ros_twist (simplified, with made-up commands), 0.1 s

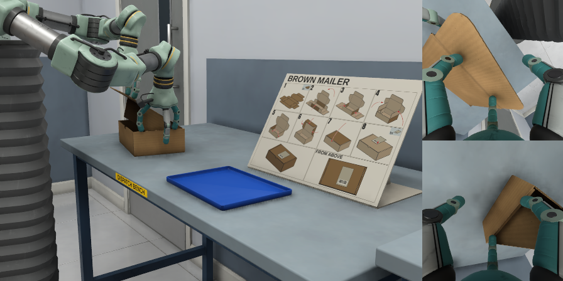R 536 -97 885, -2 27 -96, -5 96 27, 108, tips 0 -62 147, 54 31 147, -54 31 147. L 436 52 999, -19 0 -98, -98 -5 19, 116, tips 0 66 147, 58 -32 146, -57 -33 146. Base. Camera 263 -1420 1125, 31 93 -20, 95 -32 0

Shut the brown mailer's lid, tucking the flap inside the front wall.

right_twist: {linear: {x: 0.000, y: 0.000, z: 0.000}, angular: {x: 0.00, y: 0.00, z: 0.00}}
right_gripper: {position: 0.105}
right_thumb: {thumb_x: 0.000, thumb_y: 0.000, thumb_z: 0.000}
right_index: {index_x: 0.000, index_y: 0.000, index_z: 0.000}
right_middle: {middle_x: 0.000, middle_y: 0.000, middle_z: 0.000}
left_twist: {linear: {x: 0.044, y: 0.004, z: -0.180}, angular: {x: -0.01, y: -0.36, z: 0.01}}
left_gripper: {position: 0.116}
left_thumb: {thumb_x: 0.000, thumb_y: 0.000, thumb_z: 0.000}
left_index: {index_x: 0.000, index_y: 0.000, index_z: 0.000}
left_middle: {middle_x: 0.000, middle_y: 0.000, middle_z: 0.000}
cmd_vel: {linear: {x: 0.000, y: 0.000}, angular: {z: 0.00}}
